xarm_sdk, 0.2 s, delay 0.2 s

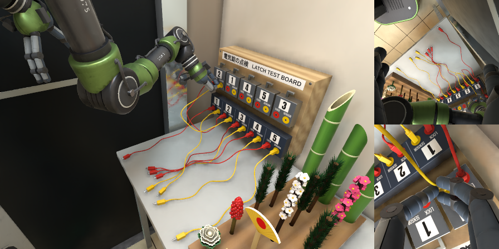R 499 -555 1023, 42 -62 -66, 90 17 40, 0, tips 0 -6 144, 12 8 147, -12 7 145. L 309 -90 1183, 8 -21 -97, 96 -26 14, 126, tips 0 75 145, 12 -74 147, -12 -74 147. Base. Camera -282 -404 1370, 83 -4 -56, -5 -100 0
right.set_servo_cartesian([499.4, -554.6, 1023.4, 148.8, 39.1, 80.1])
right.set_gripper_position(0)
right.move_thumb(0.0, -5.7, 144.3)
right.move_index(11.5, 7.9, 146.8)
right.move_middle(-11.5, 6.9, 145.4)
left.set_servo_cartesian([308.8, -90.0, 1183.4, 172.1, 10.6, 73.1])
left.set_gripper_position(850)
left.move_thumb(0.0, 75.2, 145.4)
left.move_index(11.5, -74.1, 146.5)
left.move_middle(-11.5, -74.1, 146.5)
base.move(0.0, 0.0, 0.0)

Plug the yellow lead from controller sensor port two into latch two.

right.set_servo_cartesian([507.5, -569.6, 1024.1, 148.8, 38.9, 80.1])
right.move_thumb(0.0, -2.8, 143.6)
right.move_index(11.5, 3.7, 144.9)
right.move_middle(-11.5, 5.2, 145.3)
left.set_servo_cartesian([308.5, -89.2, 1183.6, 172.1, 10.6, 73.2])
base.move(-0.1, 0.2, 0.0)
